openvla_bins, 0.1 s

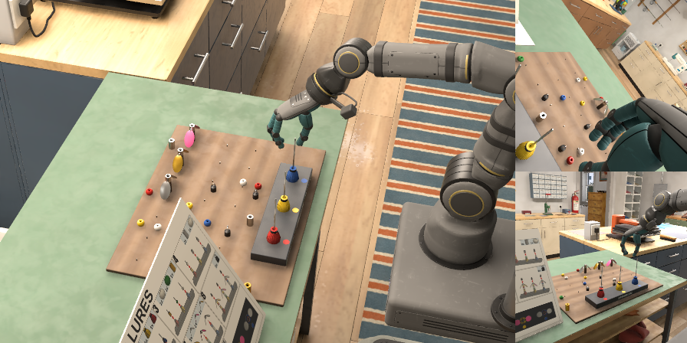R 64 -59 1649, -3 74 67, -100 -1 -3, 23, tips 12 21 104, 20 57 106, 6 57 105. Base. Camera 1232, 3 -74 -67

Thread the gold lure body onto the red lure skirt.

122 140 113 128 125 125 72 128 128 128 128 128 128 128 128 128 128 128 128
